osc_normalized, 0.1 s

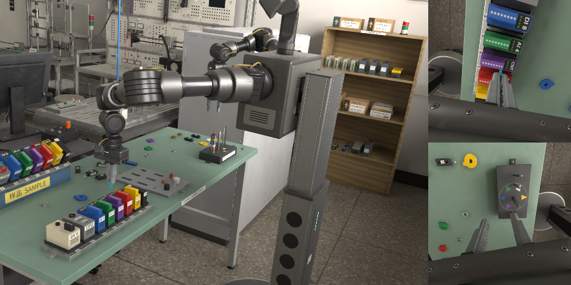R 504 -321 243, 0 0 -100, -97 -24 0, 39. L 412 512 154, 0 0 -100, 100 5 0, 2. Base. Camera -518 1531 761, 45 -84 -31, -86 -50 9

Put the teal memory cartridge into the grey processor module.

[0.000, 0.000, 0.000, 0.000, 0.000, 0.000, 0.30, -0.021, 0.175, -0.001, 0.000, 0.000, 0.000, 1.00, 0.000, 0.000, 0.000]
